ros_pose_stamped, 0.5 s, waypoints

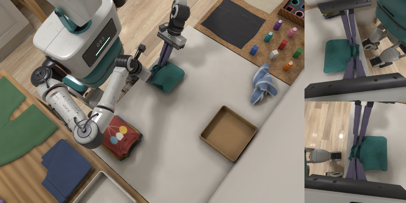R 320 60 20, 12 36 -92, 98 -21 4, 4. L 335 140 23, -8 -58 -81, -98 20 -5, 8. Base. Camera 692 -330 1065, -26 25 -93, 85 52 -10
right_pose: {position: {x: 0.3201, y: 0.0596, z: 0.0203}, orientation: {x: -0.761, y: -0.620, z: -0.162, w: 0.106}}
right_gripper: {position: 0.0044}
left_pose: {position: {x: 0.3352, y: 0.1401, z: 0.0228}, orientation: {x: 0.597, y: -0.741, z: 0.210, w: 0.223}}
left_gripper: {position: 0.0077}
base: {forward: 0.0000, left: 0.0000, turn_left: 0.000}

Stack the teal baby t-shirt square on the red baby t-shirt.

right_pose: {position: {x: 0.3222, y: 0.0587, z: 0.0387}, orientation: {x: -0.761, y: -0.619, z: -0.159, w: 0.109}}
right_gripper: {position: 0.0000}
left_pose: {position: {x: 0.3392, y: 0.1402, z: 0.0402}, orientation: {x: 0.600, y: -0.741, z: 0.202, w: 0.223}}
left_gripper: {position: 0.0022}
base: {forward: -0.0001, left: 0.0000, turn_left: 0.000}
